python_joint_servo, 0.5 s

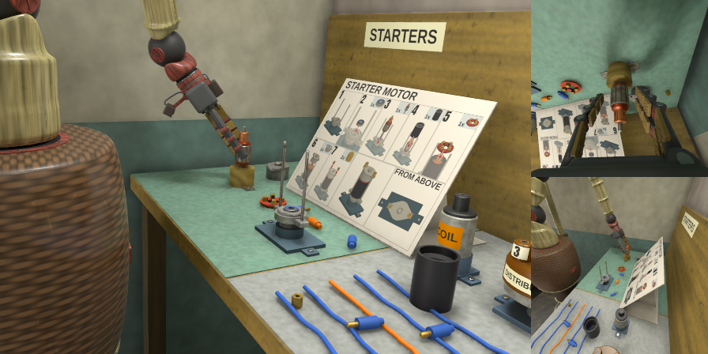R joints -48 27 26 106 -84 34 144, 526 312 92, 57 -20 -79, 32 95 -1, 65. Torso joints 275. Camera 61 -741 347, 44 86 -27, 90 -44 6
arm.servo_j([-0.829, 0.475, 0.451, 1.849, -1.466, 0.599, 2.507])
arm.gripper.move(0.065)
torso.move(0.275)

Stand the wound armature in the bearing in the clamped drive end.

arm.servo_j([-0.816, 0.487, 0.466, 1.830, -1.498, 0.593, 2.529])
